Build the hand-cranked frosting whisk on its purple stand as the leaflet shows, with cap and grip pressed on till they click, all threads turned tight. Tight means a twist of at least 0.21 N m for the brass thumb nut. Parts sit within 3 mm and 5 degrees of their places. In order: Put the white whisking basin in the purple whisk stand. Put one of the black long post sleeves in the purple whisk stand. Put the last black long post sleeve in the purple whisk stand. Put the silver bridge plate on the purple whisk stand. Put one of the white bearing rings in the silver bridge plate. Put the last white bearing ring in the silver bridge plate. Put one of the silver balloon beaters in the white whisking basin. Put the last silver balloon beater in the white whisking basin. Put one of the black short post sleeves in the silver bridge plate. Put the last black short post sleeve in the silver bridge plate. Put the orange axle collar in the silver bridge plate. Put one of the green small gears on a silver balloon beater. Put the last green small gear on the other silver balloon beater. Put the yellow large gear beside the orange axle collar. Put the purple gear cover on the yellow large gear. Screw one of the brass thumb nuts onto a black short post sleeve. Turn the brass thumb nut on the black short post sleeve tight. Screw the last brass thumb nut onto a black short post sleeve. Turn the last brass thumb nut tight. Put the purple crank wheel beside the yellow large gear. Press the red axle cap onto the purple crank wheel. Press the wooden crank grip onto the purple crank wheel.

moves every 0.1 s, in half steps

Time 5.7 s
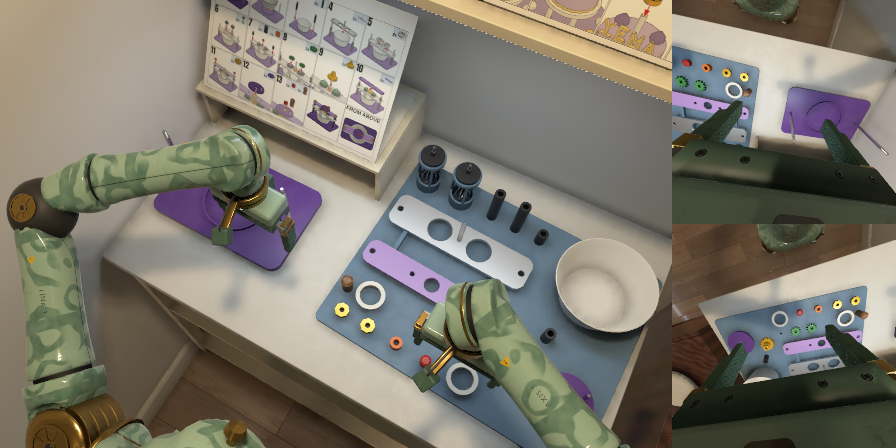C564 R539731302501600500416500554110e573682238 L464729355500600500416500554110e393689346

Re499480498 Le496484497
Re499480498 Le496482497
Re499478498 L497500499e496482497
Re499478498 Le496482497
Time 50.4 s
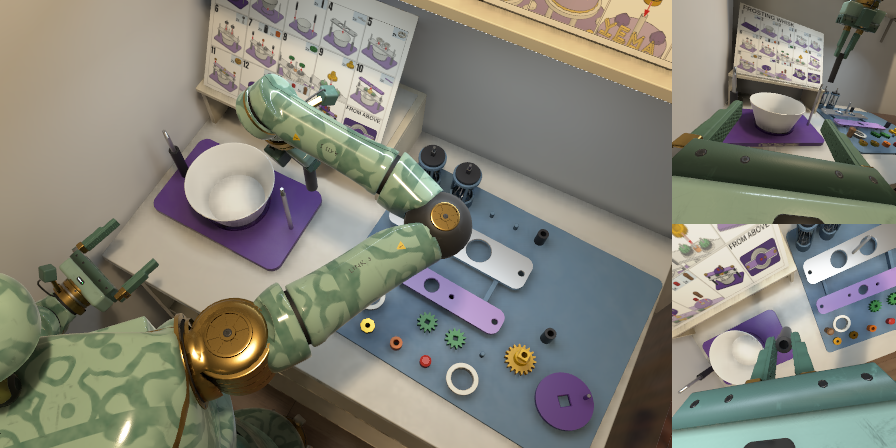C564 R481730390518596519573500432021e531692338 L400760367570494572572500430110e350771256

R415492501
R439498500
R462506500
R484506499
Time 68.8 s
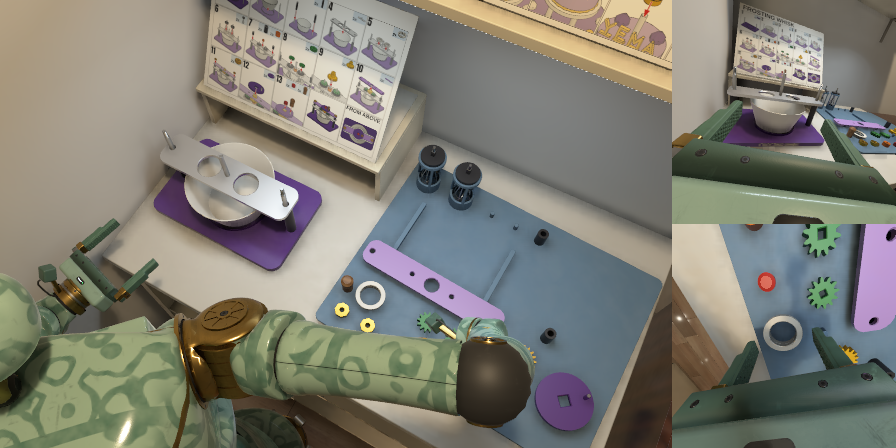C564 R551790308502600500550499586076e537670281 L400760367570494572572500430110e350771256

R499514498
R499528498499500503500
R499530498
R500522500
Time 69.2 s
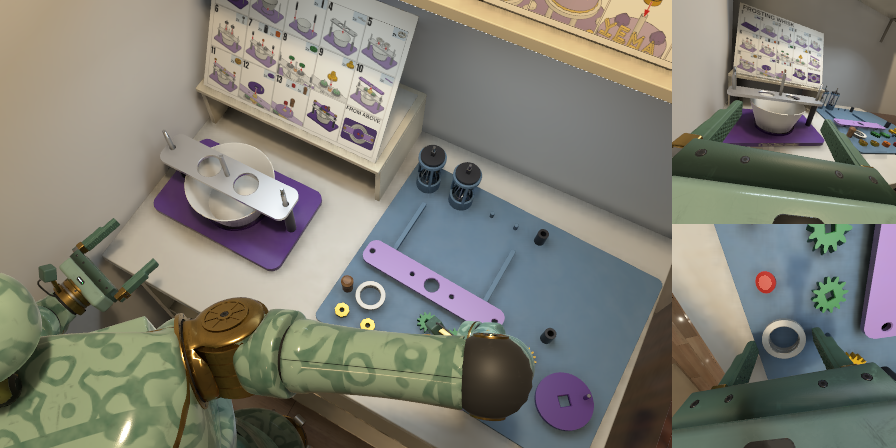C564 R551796308500600499550500586076e539673283 L400760367570494571572500430110e350771256

R500512500
hold
hold
hold
R499498498500500500460
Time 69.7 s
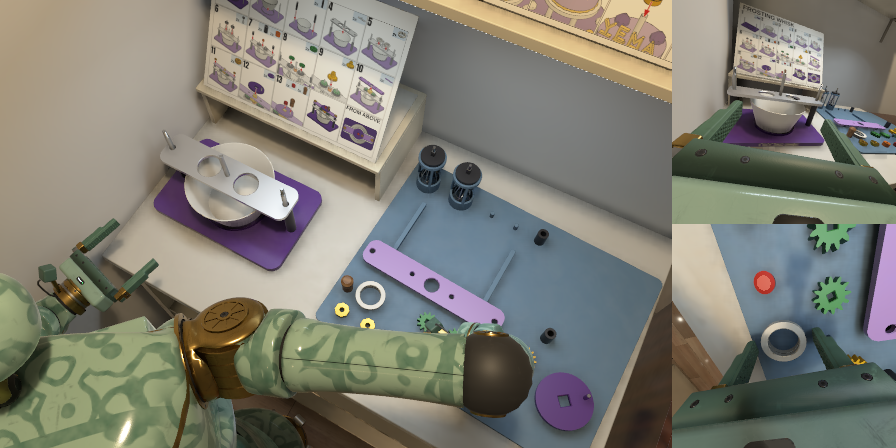C564 R551797308500600499550500586076e539675284 L400760367570494572572500430110e350771256

R499498498500500500460
R500498500500500500460
R500500500500500500490
R498488501500500500490
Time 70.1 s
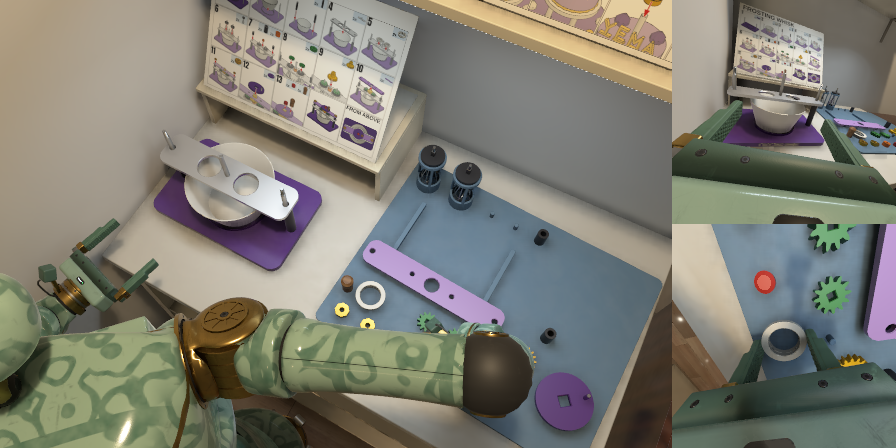C564 R551796308500600499550500586059e539674284 L400760367570494572572500430110e350771256

R496468505500500500490
R487456514e488470481
R475454526e489470492
R460458545e493470508
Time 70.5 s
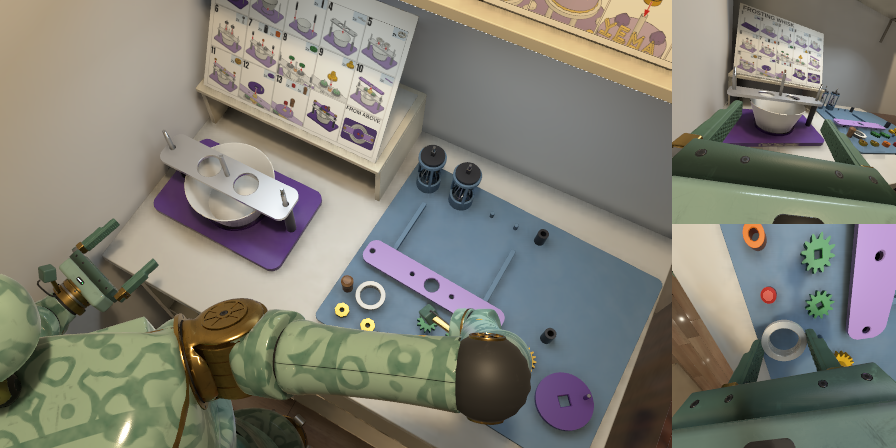C564 R547787312501600499550500586059e537668282 L400760367570494572572500430110e350771256

R445462563e496478518
R438462572e499486523
R435460574e500492522
R434460573
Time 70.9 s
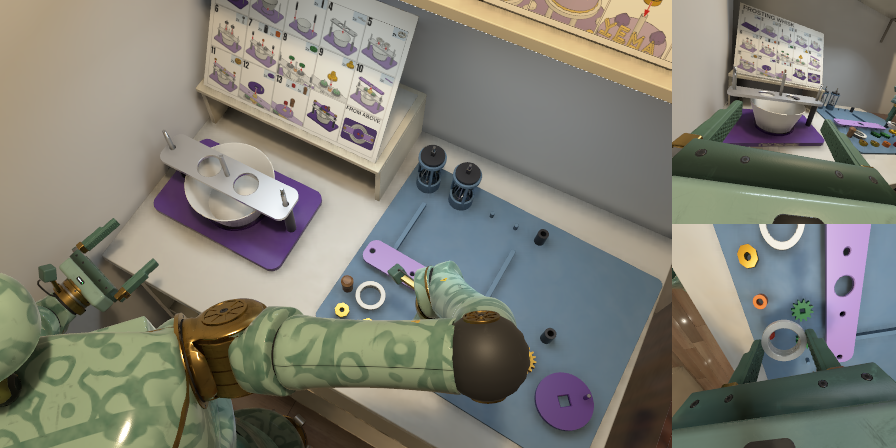C564 R534778328501600499550500586059e537664286 L400760367570494572572500430110e350771256

R431462572
R430462570
R430460570
R432460569e509522536
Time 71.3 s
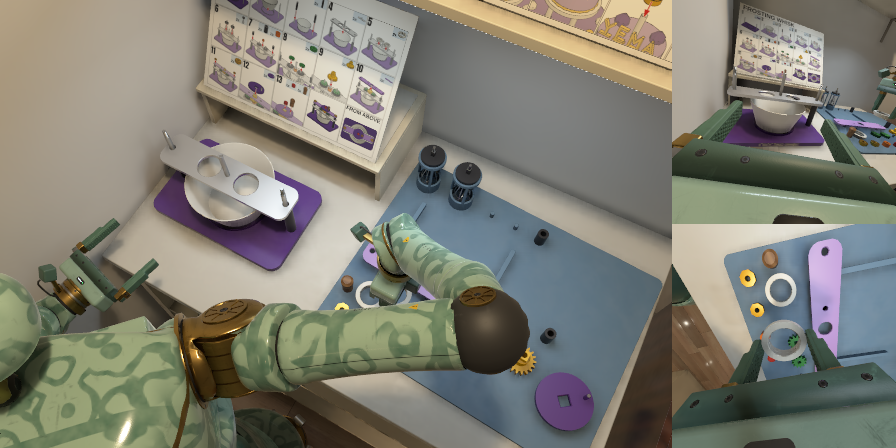C564 R518769344501600499551500586059e538665294 L400760367570494572572500430110e350771256

R429460568e513530538
R429460566503498501500
R429460566
R428460565
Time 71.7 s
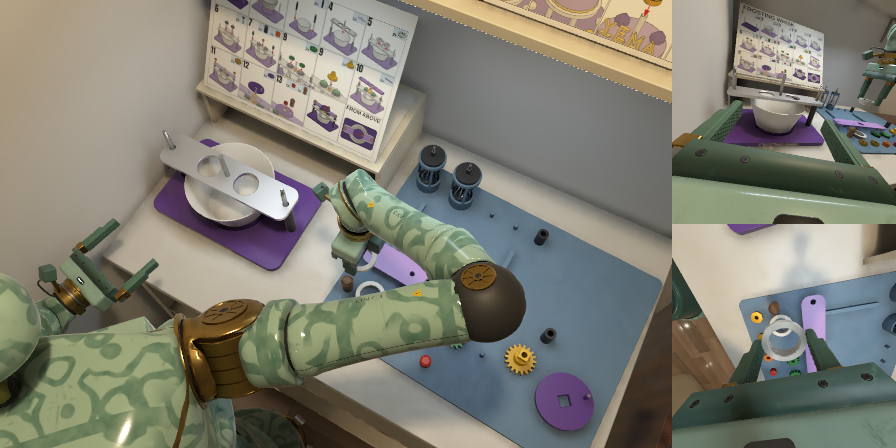C564 R503760359501600501550499587059e540673304 L400760367570494572572500430110e350770256

R426460565
R426460565
R425460564
R424462562
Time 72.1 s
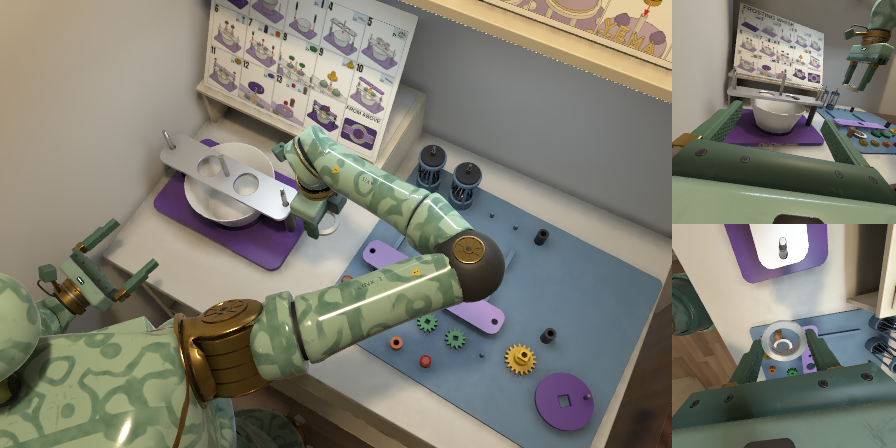C564 R486751373501600501550499587059e539686321 L400760367570494572572500430110e350770256

R422466563
R419472562
R417478561500500500500e433562598
R415484562
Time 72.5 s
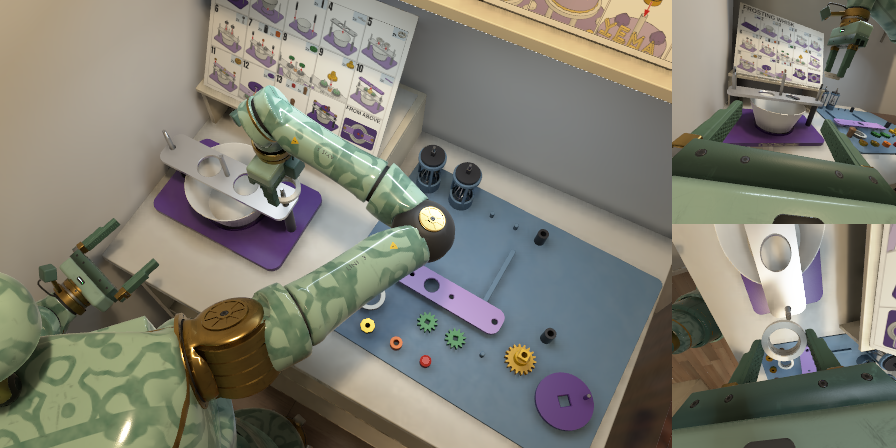C564 R468745387500600500551500586059e527705342 L400760367570494572572500430110e350771256

R412488561501498502500
R411492559e423502574
R411494559e424486566
R413498559e421480561
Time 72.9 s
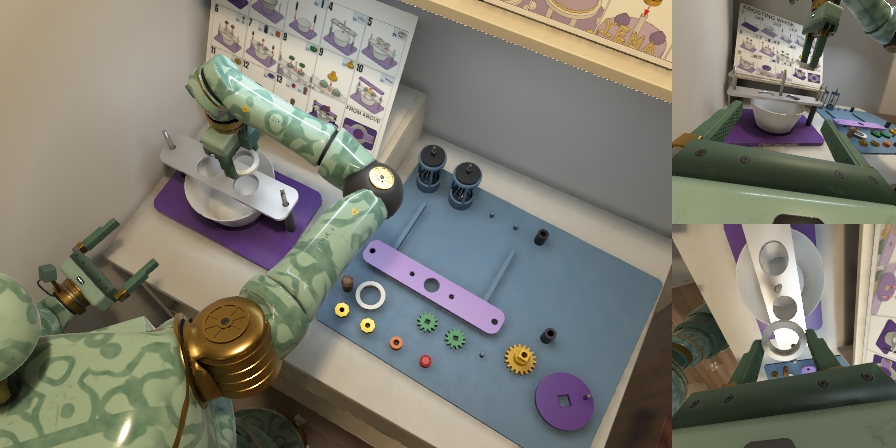C564 R449744400500600500550500587059e510706359 L400760367570494572572500430110e350770256

R413502559e418484554
R418504554
R427512547
R444528536e444502522
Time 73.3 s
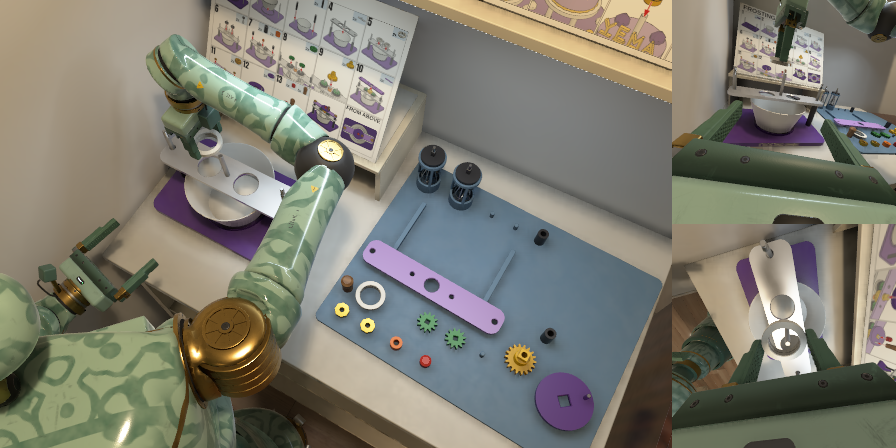C564 R431746411500600500550500587059e491703370 L399760367570494572572500430110e350770256

R468546521e469510509
R487562509e487530500
R496576502
R500572500
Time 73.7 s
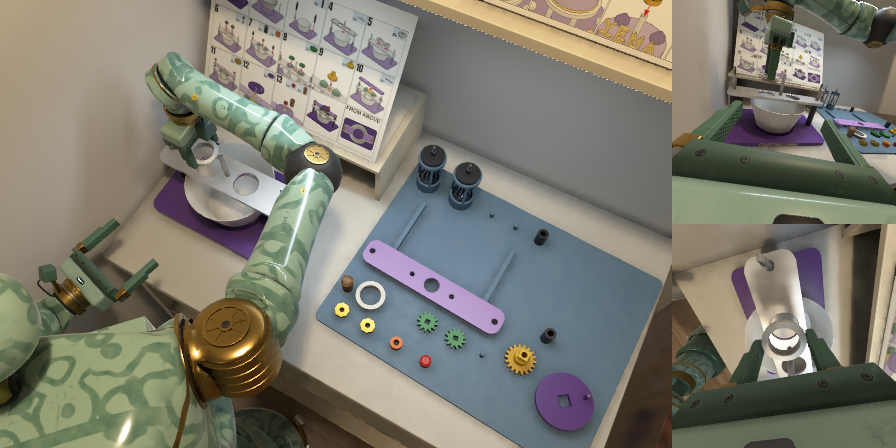C564 R428760413500600500550500587059e486709370 L400760367570494572572500430110e350771256

R502552499502500499500
R502530499
hold
hold
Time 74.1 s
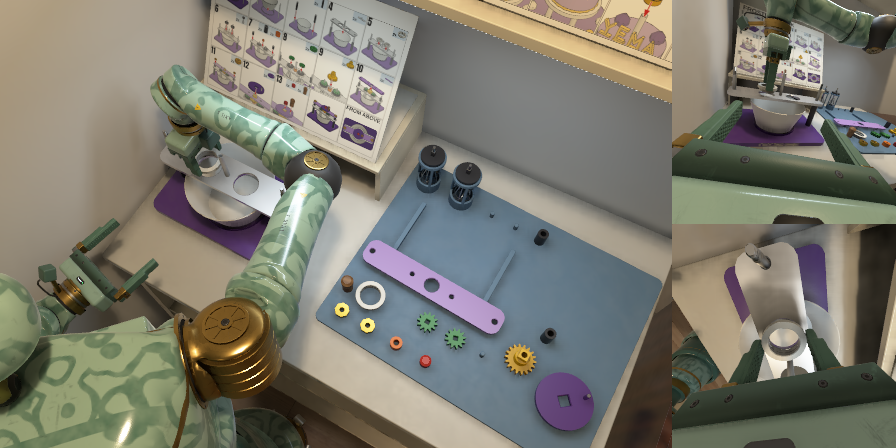C564 R428765414500600501550499587059e486712370 L400760367570494572572500430110e350771256

hold
R501504497497502499500
R501508497
R499512498
R499516498
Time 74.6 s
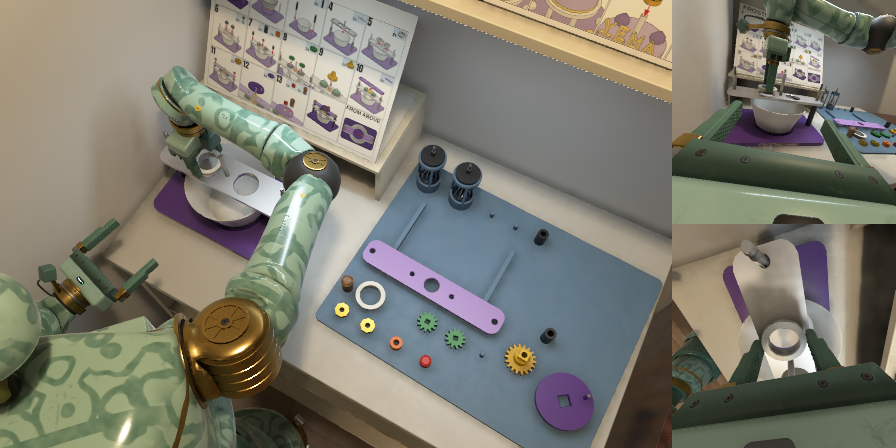C564 R428767413501600500550500586059e486713370 L400760367570494572572500430110e350771256

R500516500
R500512500
R499506498
hold
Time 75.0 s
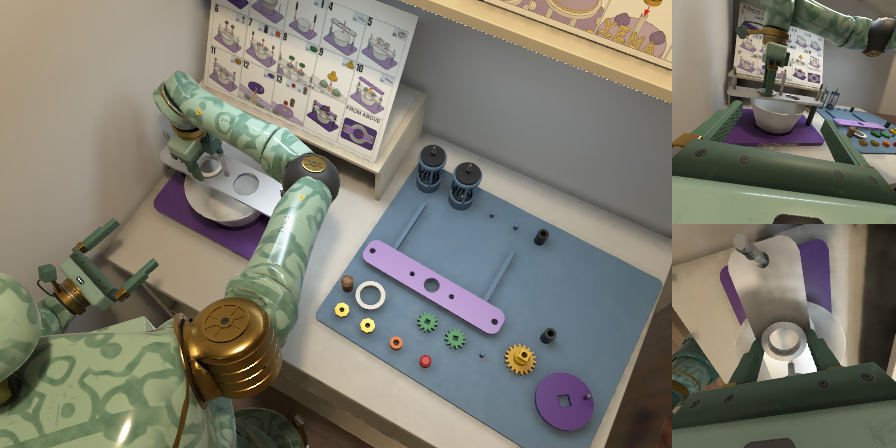C564 R428770413501600500551499586059e485715369 L400760367570494572572500430110e350771256

hold
R500502500500500500513
hold
hold
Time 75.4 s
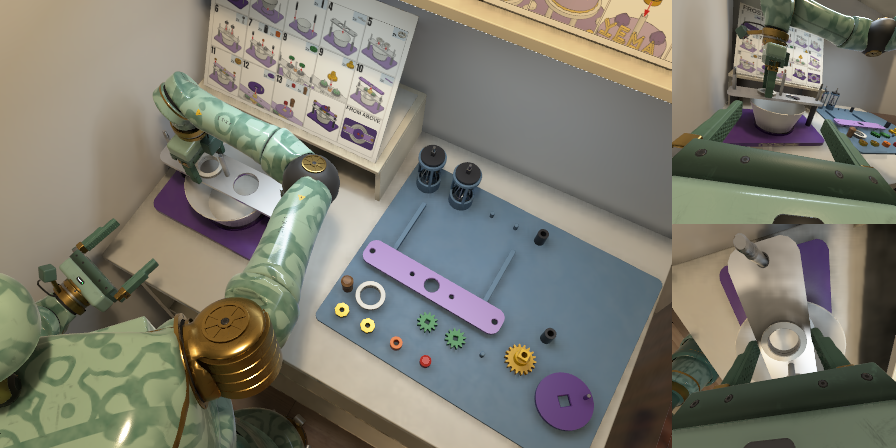C564 R428770413501600500550499586072e485715369 L400760367570494572572500430110e350771256

hold
R501494497
R507476496
R517460493500502500500
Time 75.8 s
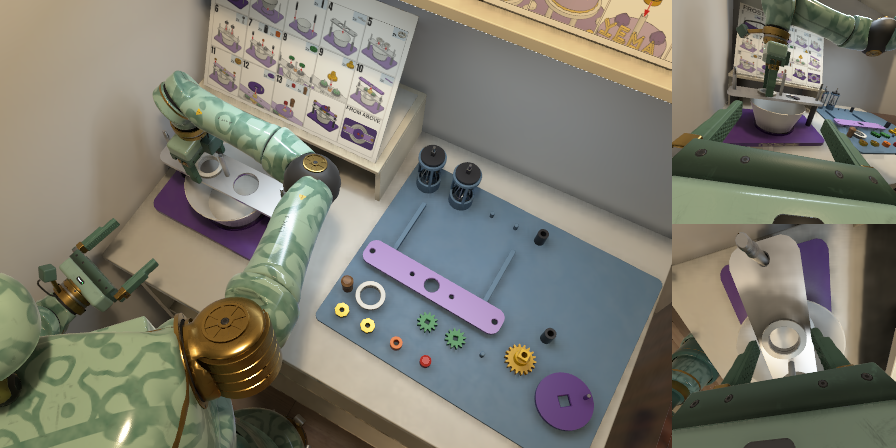C564 R429768413501600500550499586072e486714369 L400760367570494572572500430110e350771256

R545466479500504500500
R576480465500504500504
R594492456498504501500
R596498450498504501500
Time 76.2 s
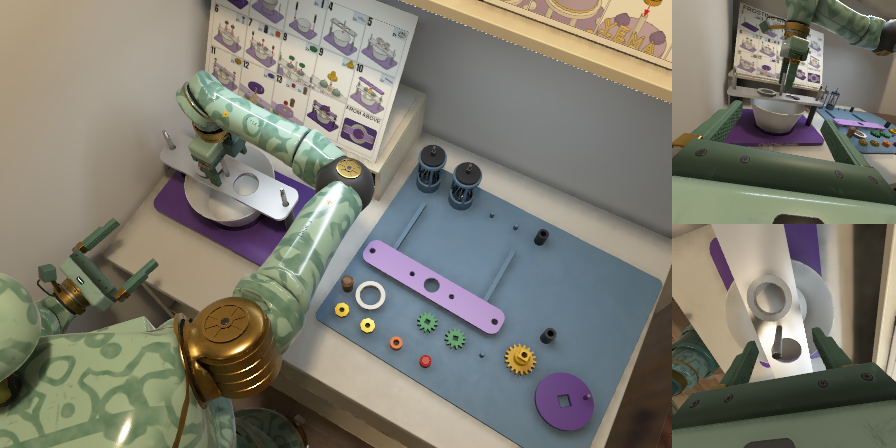C564 R443763406500600501553499585076e501711364 L400760367570494571572500430110e349771256

R595502444500504500500
R594502442500504500500
R591504441497506499500
R589508438497506499500
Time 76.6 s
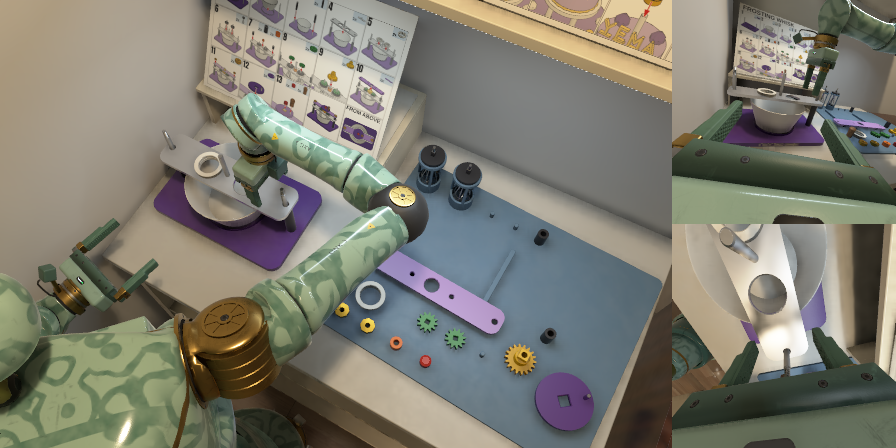C564 R464763394500600501556499583076e521707349 L400760367570494571572500430110e349771256

R587516437500504500500
R584524436500504500500
R580534434497506499500
R575540432497506499500
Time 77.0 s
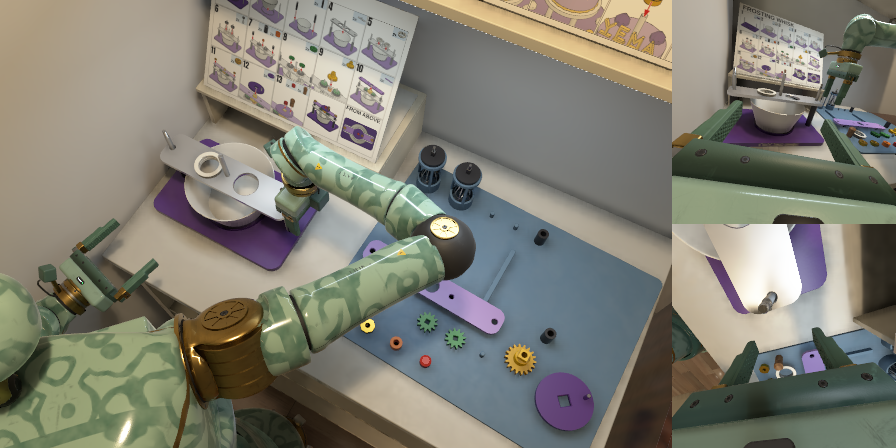C564 R482769380500600501559499581076e534699332 L400760367570494571572500430110e349771256

R571542432500504500500
R570542430500504500500
R566544427500506500500
R562546429500506500500
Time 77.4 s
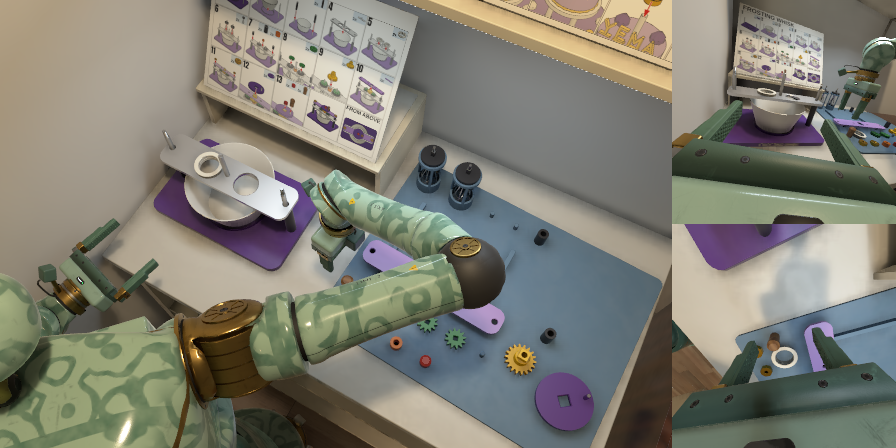C564 R498779365500600501562499579076e540687318 L400760367570494571572500430110e349771256

R558546434500504500500
R548544441500504500500
R534534457
R520524474
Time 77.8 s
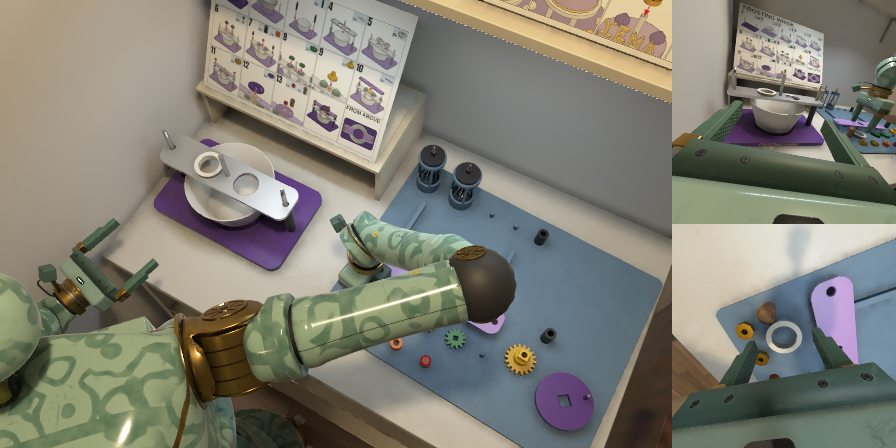C564 R508788352500600501564499577076e540682313 L400760367570494571572500430110e349771256

R509512486
hold
hold
hold
hold
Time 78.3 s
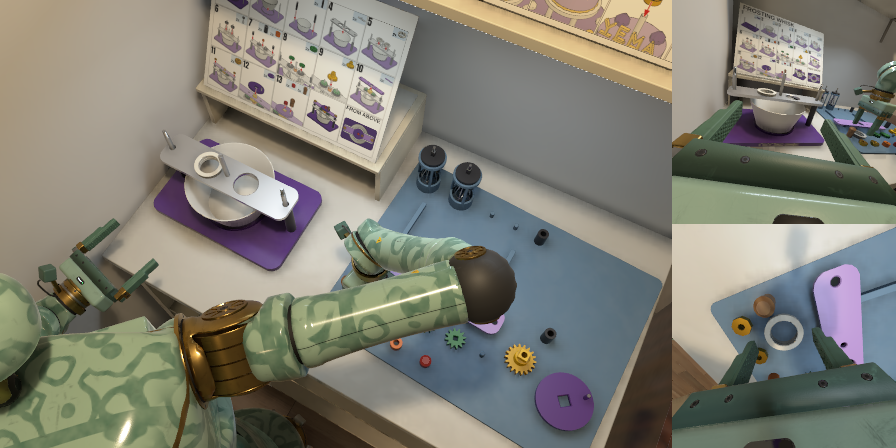C564 R509790350500600501564499577076e540681313 L400760367570494572572500430110e350771256

R500516500
R500530500499502498500
R500530500
R500524500500500500500
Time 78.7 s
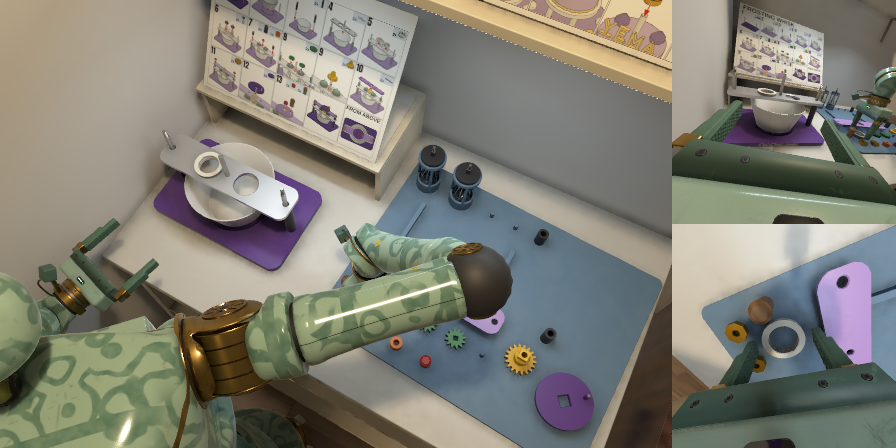C564 R510796351501600500565499576076e540685315 L400760367570494572572500430110e350771256

hold
R499502498
hold
R500500500500500500460
R500500500500500500460
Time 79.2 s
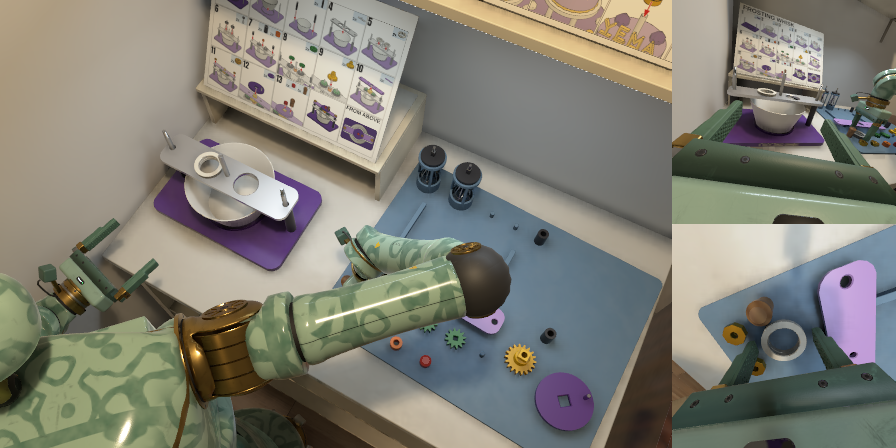C564 R510797350501600500565499576065e540686316 L400760367570494572572500430110e350771256

R499500498500500500460
R499500498500500500490
R500486500500500500490
R500466500500500500490
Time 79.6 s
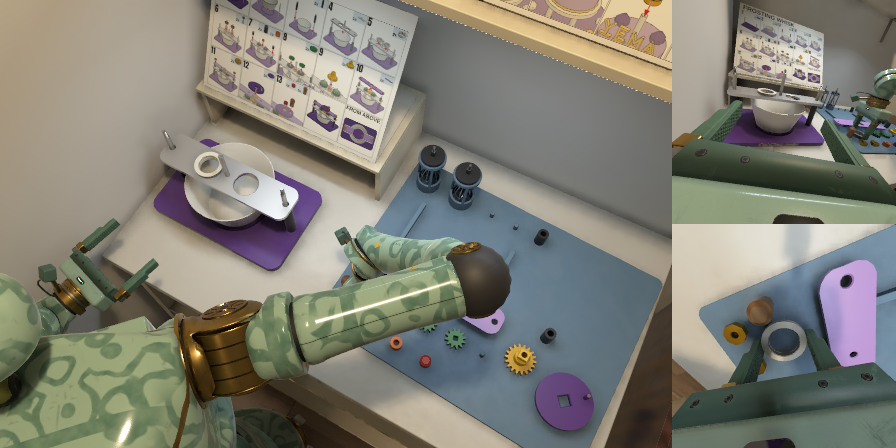C564 R509796350501600500564499576059e540685316 L400760367570494572572500430110e350771256

R498446501
R494434505
R486432512
R474438520
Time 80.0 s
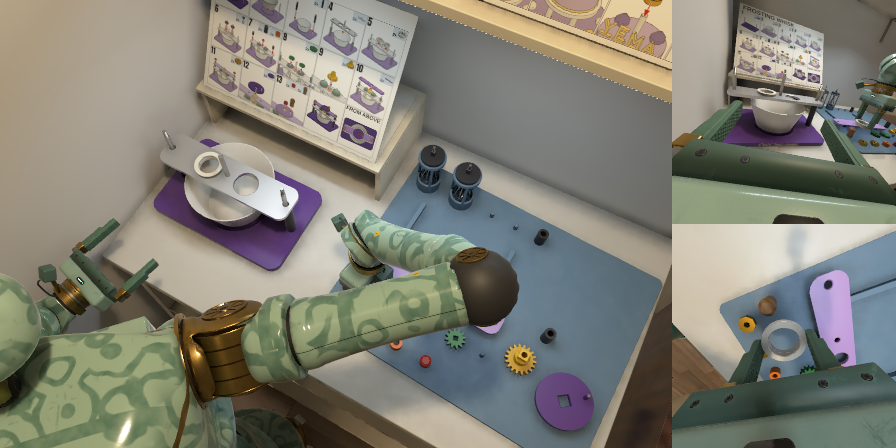C564 R508782352501600500565499576059e540678310 L400760367570494572572500430110e350771256

R460442532
R448440543
R438438550501500502500
R435436554
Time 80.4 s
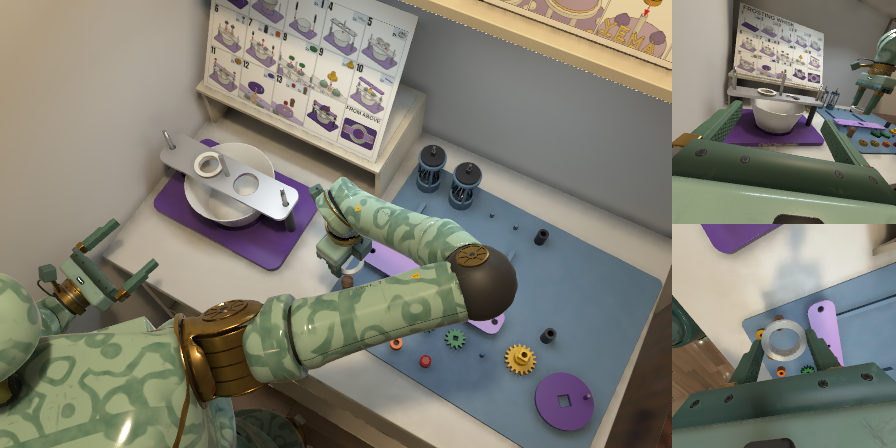C564 R497769361501600501565499576059e540680313 L400760367570494572572500430110e350771256

R435436554
R435436554
R434438555
R433440557500498500500
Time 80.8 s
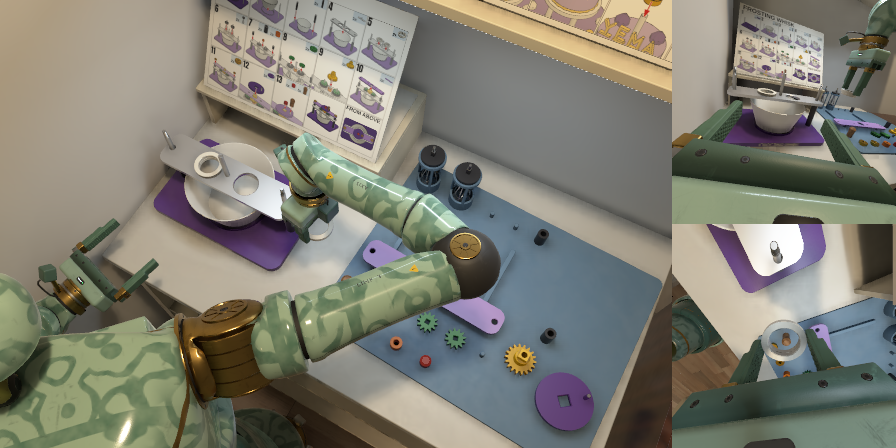C564 R483755372500600501565499576059e537691325 L400760367570494572572500430110e350771256

R429448559e456570588
R425460564
R420474566
R418492567
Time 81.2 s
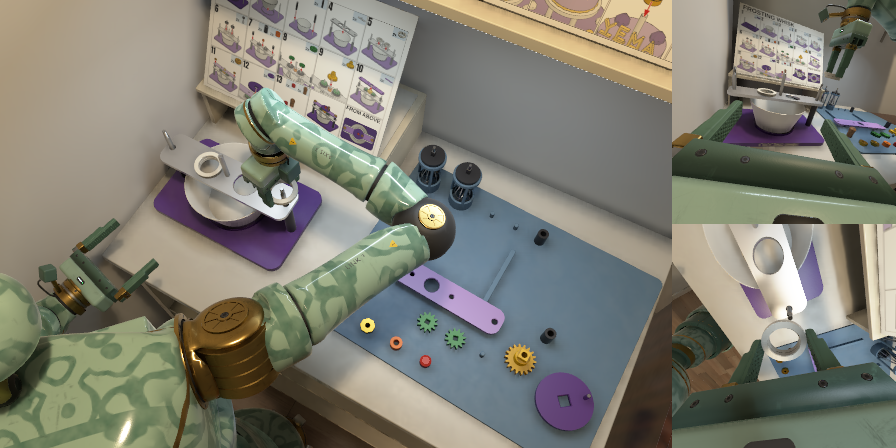C564 R467746386500600500564500577059e525704345 L400760367570494572572500430110e349771256

R421502566
R426506561
R438518550e443506546
R456536536e458510528
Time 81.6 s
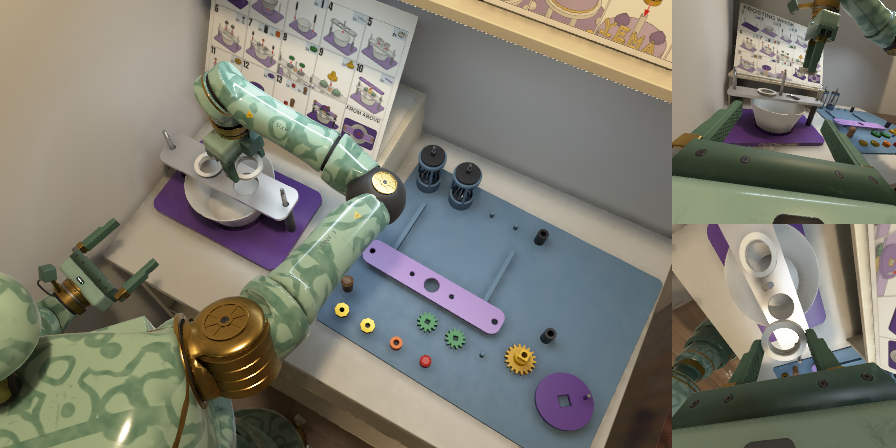C564 R451748399501600500564499577059e509708359 L400760367570494572572500430110e349771256

R474554520
R490572507
R498570501
R502550499
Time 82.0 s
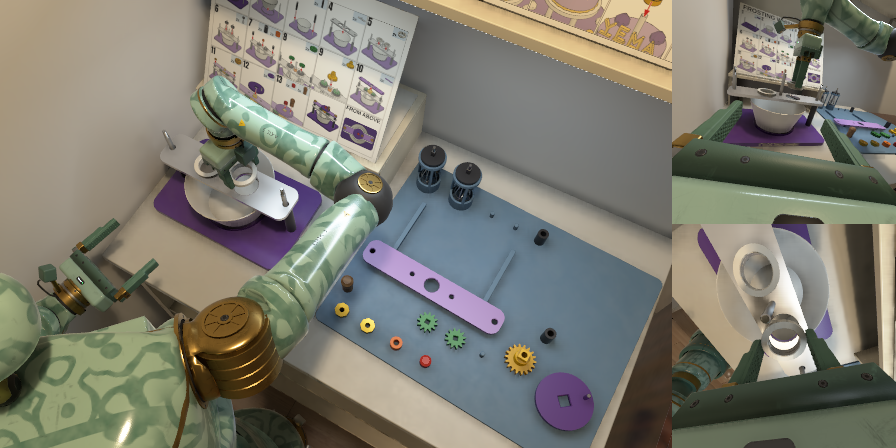C564 R448761402501600500564499577059e506714360 L400760367570494572572500430110e349771256

R500528500
R500512500
hold
hold
hold
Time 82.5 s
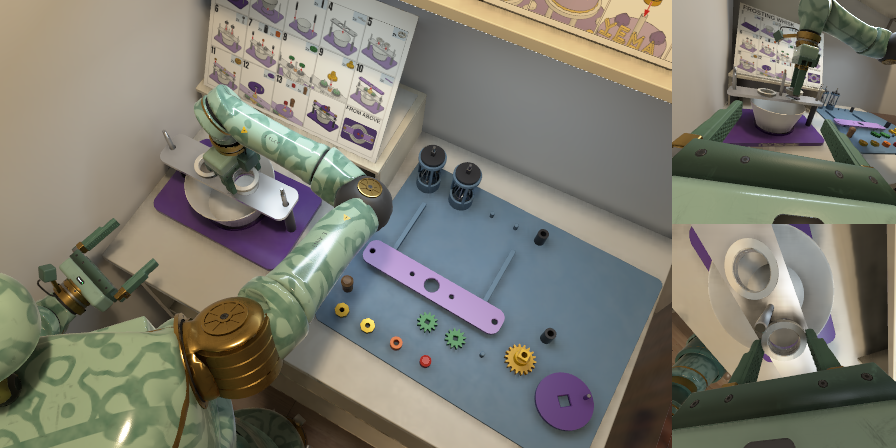C564 R448765402500600501564499577059e506716359 L400760367570494572572500430110e349771256

R501504497500502500500
R501510497499502498500
R499512498
R499514498
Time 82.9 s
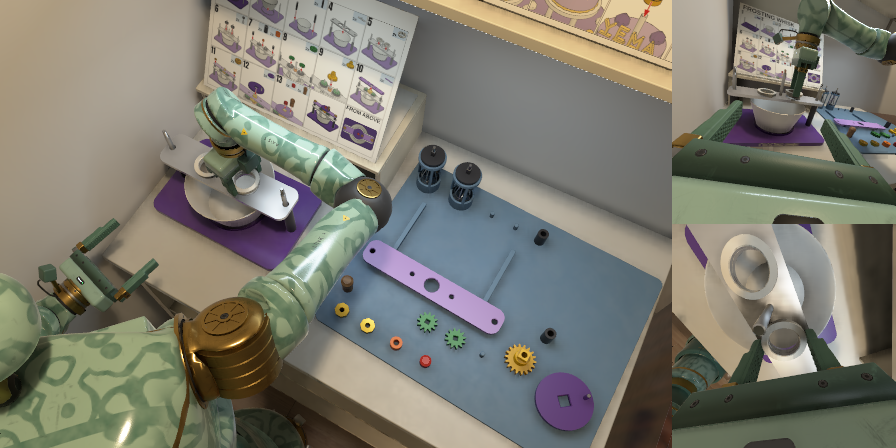C564 R448767402501600500565499576059e506717359 L400760367570494572572500430110e349771256

R499514498
R500512500
hold
hold
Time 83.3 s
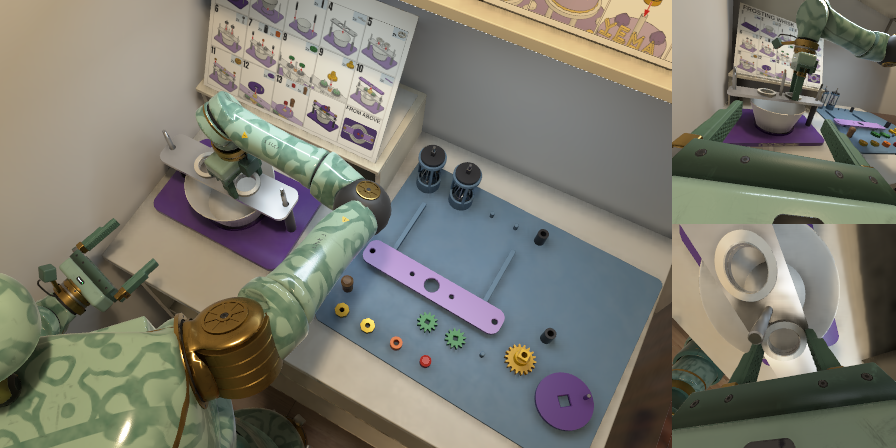C564 R448770402501600500565499576059e505718359 L400760367570494572572500430110e349771256

R499500498
hold
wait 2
R500500500500500500513
hold
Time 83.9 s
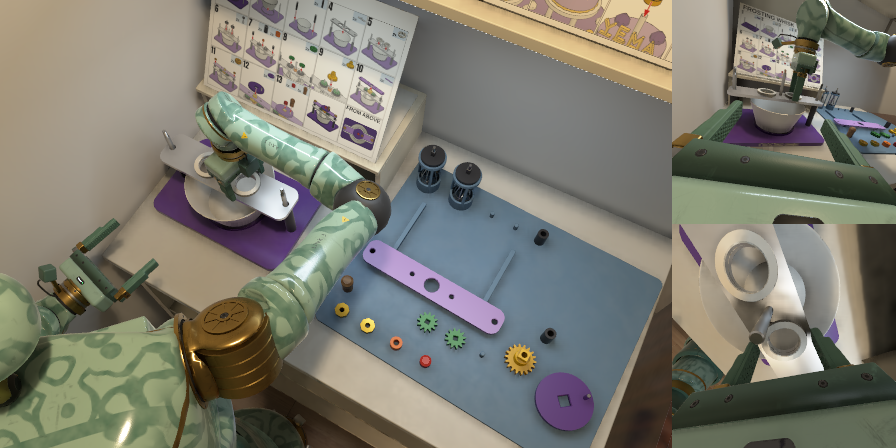C564 R448770402501600501565499576072e505718359 L400760367570494572572500430110e349771256

hold
hold
R501486497500504500500
R504464495500508500500
R519448488500516500500
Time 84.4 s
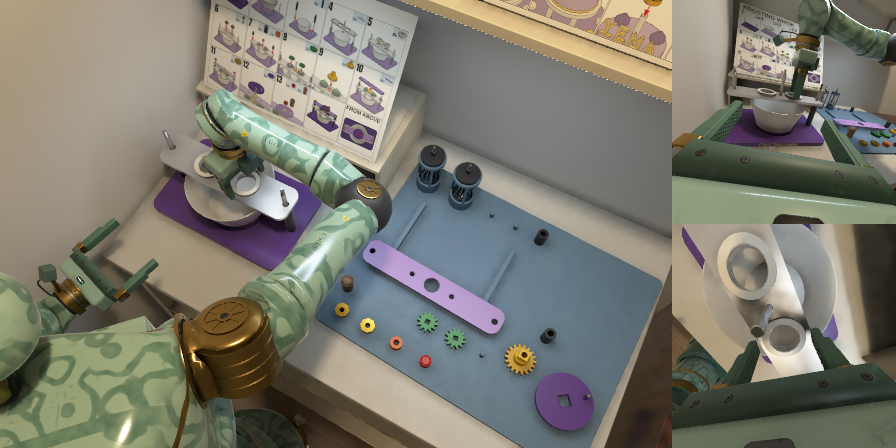C564 R448766402501600501567499574072e506716359 L400760367570494572572500430110e349771256

R537438476500526500500
R555436467500534500500
R566440461498536501500
R575452461498536501460
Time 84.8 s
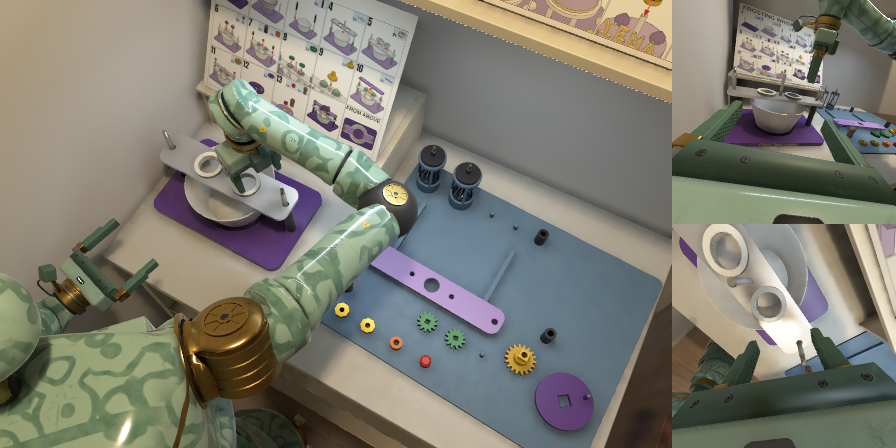C564 R459753395501600501582499557072e517709353 L400760367570494571572500430110e349771256

R585466460500536500460
R593480463500536500464
R600494466497538499500
R603504476497538499500
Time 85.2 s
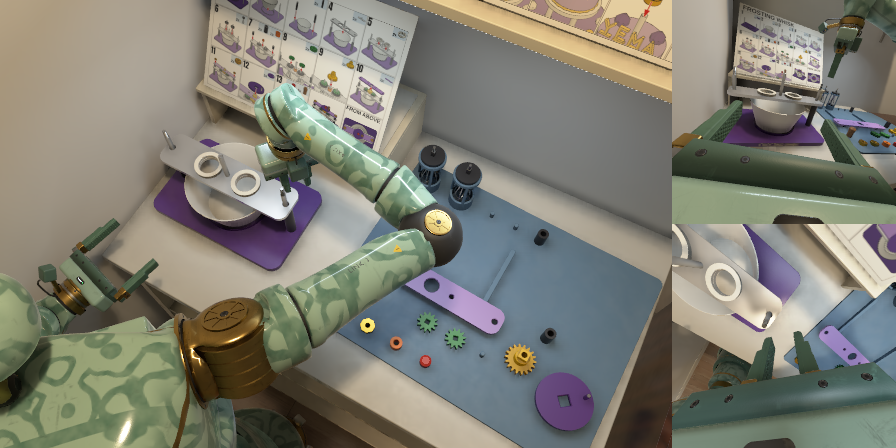C564 R479748387500600501595500531028e531701337 L400760367570494571572500430110e349771256

R604510487500536500500
R604512500500536500500
R603512512499536498500
R601512522499536498500
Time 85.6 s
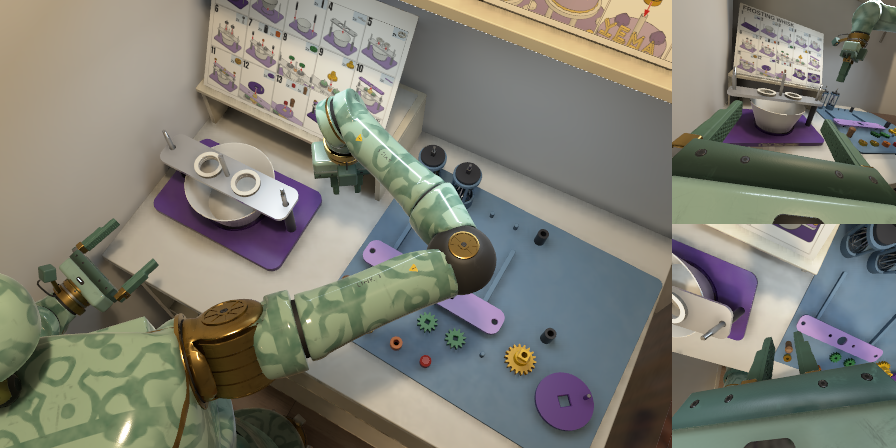C564 R502751387500600500600500504028e538691324 L400760367570494571572500430110e349771256

R598514533500536500500
R593514544500538500500
R588514553501538497500
R583514561501534497500
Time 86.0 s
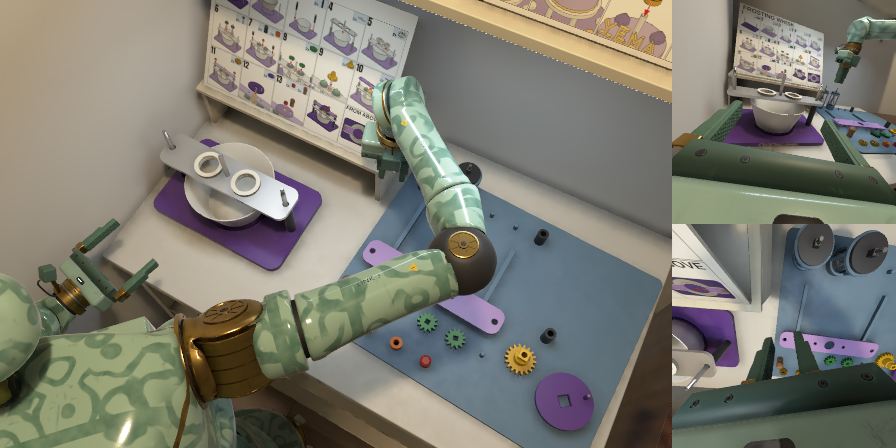C564 R523754396500600500597500475028e537692326 L400760367570494572572500430110e349771256

R578512568502532499500
R570512570502532499500
R558512564501532497500
R543510552501526497500
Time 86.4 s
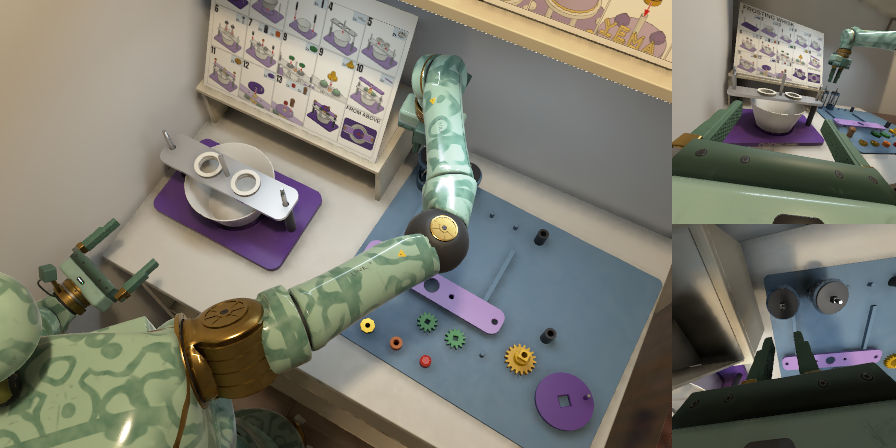C564 R539757410500600500588500452028e530702339 L400760367570495572572500430110e349771256

R528506537501518497500
R516504523501510497500
hold
hold
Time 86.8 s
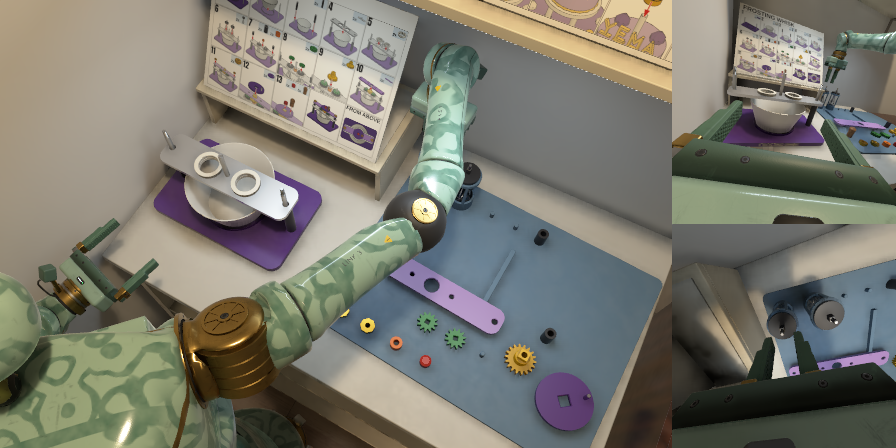C564 R544758416500600500583500444028e524704346 L400760367570494572572500430110e349771256

hold
R498498501500500500500
hold
hold
